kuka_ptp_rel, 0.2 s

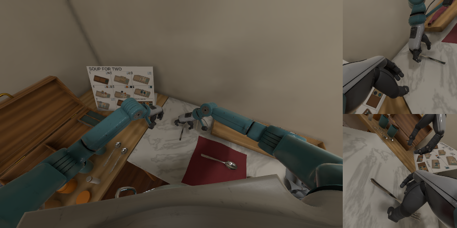R joints 40 32 -60 75 75 -46 -44, 471 -133 868, 1 2 -100, 40 92 2, 43, tips 16 7 121, 15 85 119, 6 44 75. L joints 39 18 -54 95 31 -66 15, 473 23 962, 0 0 -100, -77 64 0, 28, tips 15 -25 124, 21 -68 125, 4 -68 125. Torso joints 444. Base. Camera 104 -9 1493, 60 -8 -79, -13 -99 0

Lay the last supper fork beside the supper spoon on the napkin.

R: PTP_REL {A1 0.18, A2 -0.17, A3 -0.12, A4 -0.26, A5 -0.09, A6 -0.28, A7 0.18}
R: GRIP(38.3)
R: SET_thumb({thumb_x 0.1, thumb_y 3.2, thumb_z -4.8})
R: SET_index({index_x 0.1, index_y -2.7, index_z -3.7})
L: GRIP(27.6)
